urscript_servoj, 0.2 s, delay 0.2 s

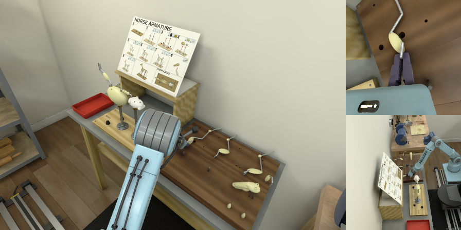R joints -13 37 13 107 -112 32 -55, 656 177 16, 71 -8 -70, -25 -96 -14, 4. Torso joints 461. Base. Camera 65 -161 714, 64 47 -61, 62 -78 6
servoj([-0.2274, 0.6521, 0.2338, 1.8625, -1.9611, 0.5620, -0.9549])
rq_move(241)
set_torso([0.461])
set_base([0.000, 0.000, 0.0000])

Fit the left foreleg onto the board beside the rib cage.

servoj([-0.2275, 0.6101, 0.2329, 1.8599, -1.8836, 0.5464, -1.0224])
rq_move(255)
